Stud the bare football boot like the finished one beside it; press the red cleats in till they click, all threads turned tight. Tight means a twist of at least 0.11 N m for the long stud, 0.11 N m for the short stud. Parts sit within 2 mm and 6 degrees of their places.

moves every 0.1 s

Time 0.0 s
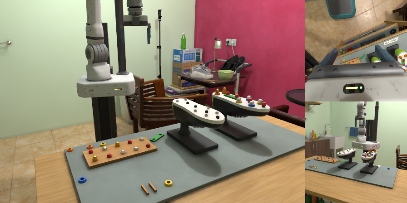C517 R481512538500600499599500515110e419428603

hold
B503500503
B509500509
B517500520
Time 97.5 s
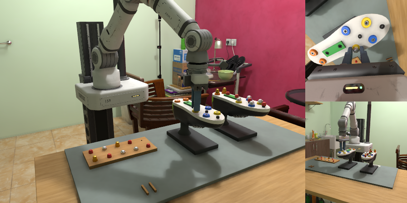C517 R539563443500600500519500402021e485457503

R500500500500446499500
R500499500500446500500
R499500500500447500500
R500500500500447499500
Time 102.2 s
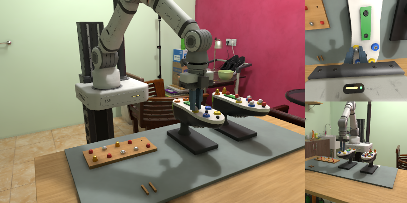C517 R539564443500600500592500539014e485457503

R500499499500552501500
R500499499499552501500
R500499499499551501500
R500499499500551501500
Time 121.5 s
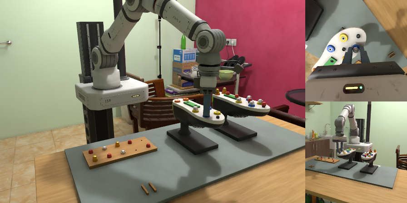C517 R546563431500600500487500401021e490466495

R500500501500446499500
R500499501500447499500
R500499500500447500500
R500500500500447500500
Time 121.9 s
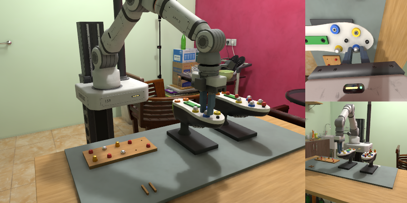C517 R546563431500600500562500422021e490466496

R500500500500446499500
R500500500500446499500
R499499500500447500500
R500500500500447500500
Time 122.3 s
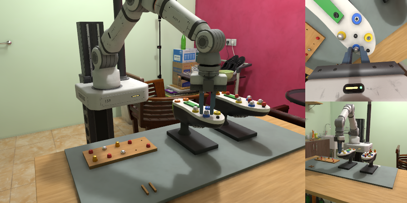C517 R546563431500600500600500491021e490466495

R500500500500446499500
R500500500500446499500
R499499500500447500500
R500500501500447500500
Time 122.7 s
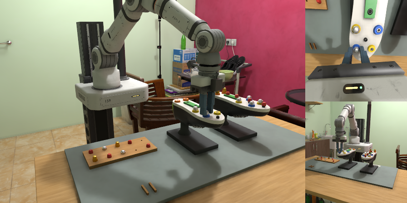C517 R546563431500600500576500566021e490466495

R500500501500446500500
R500500500500446499500
R500499500500447499500
R500499500500447500500
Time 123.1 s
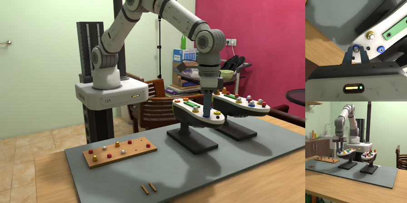C517 R546563431500600500505500600021e490466495

R500500500500447500500
R500500500500447499500
R499500500500446499500
R499499500500446499500
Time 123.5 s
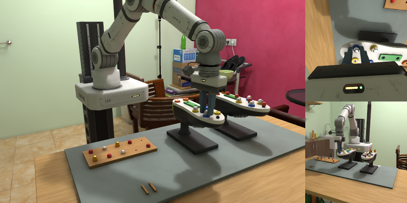C517 R546563431500600500431500573021e490466495

R500499500500447499500
R500500500500450499500
R500500500500469500500
R500500500500489500500
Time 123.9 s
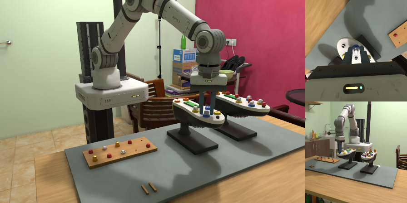C517 R546563431500600501401500515021e490466495

hold
R500499501499500500478
hold
hold
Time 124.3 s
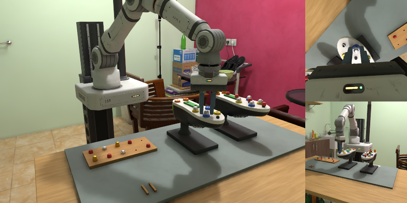C517 R546563431500600500401500513020e490466496

hold
hold
hold
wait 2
R500500499500523500500
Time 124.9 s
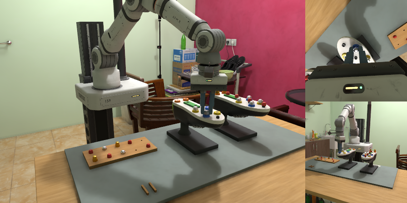C517 R546563432500600500401500513014e490466496

R500500499500545500500
R500500499500553500500
R500500499500554501500
R500500499501554501500
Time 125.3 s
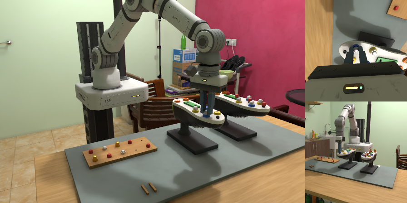C517 R546563432500600500435500576014e490466496

R500500500500554501500
R500500500500554501500
R500500500500553501500
R500500500500553500500
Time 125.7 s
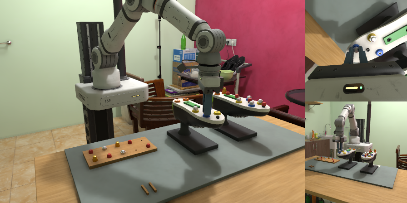C517 R546563431500600500509500600014e490466496

R500500500500554500500
R500500500500554501500
R500500500500553501500
R500500500500553500500
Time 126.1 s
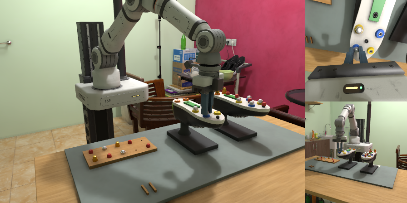C517 R546563431500600500578500562014e490466496

R500500500500554500500
R500500500500554501500
R500500500500553501500
R500500500500553501500
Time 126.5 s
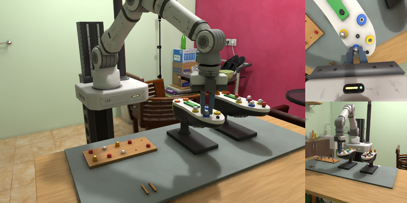C517 R546563431500600500599500487014e490466495

R500500500500554500500
R500500500500554500500
R500500500500553501500
R500500500500553501500
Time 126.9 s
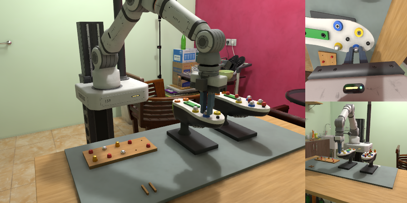C517 R546563431500600500559500419014e490466495

R500500500500554501500
R500500500500554501500
R500500500500553501500
R500500500500553501500
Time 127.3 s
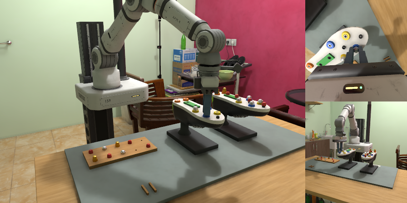C517 R546563431500600500482500402014e490466495

R500500500500550500510
R500500500500531500507
R500500500500511500500
hold
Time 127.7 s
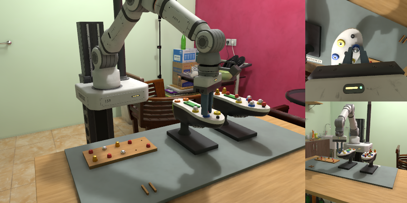C517 R546563431500600500439500421021e490466495

R500499500500496500500
R500499500500478500500
R500500500500458500500
R500500500500448500500
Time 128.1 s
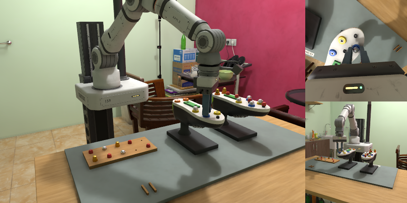C517 R546563431500600500467500406021e490466495

R500500500500446499500
R499500500500446499500
R499499500500447499500
R500499500500447500500
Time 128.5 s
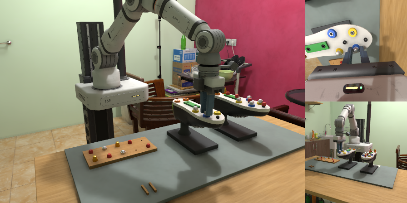C517 R546563431500600500546500411021e490466495

R500500500500447500500
R500500501500446499500
R500500500500446499500
R500499500500447499500
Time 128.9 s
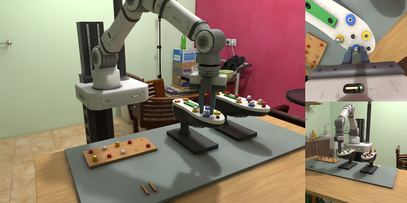C517 R546563431500600500596500472021e490466495

R500500500500447500500
R500500500500447500500
R500500501500446499500
R500499500500446499500
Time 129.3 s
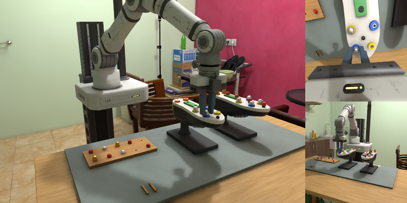C517 R546564431500600500587500549021e490466495

R499499500500447500500
R500500500500447500500
R500500500500446499500
R500500500500446499500
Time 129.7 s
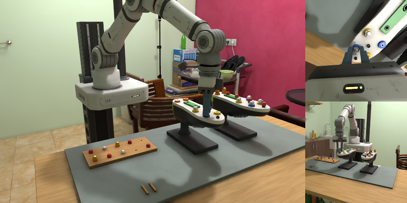C517 R546563431500600500525500597021e490466495

R499499500500447500500
R500500501500447500500
R500500501500447499500
R500500500500446499500
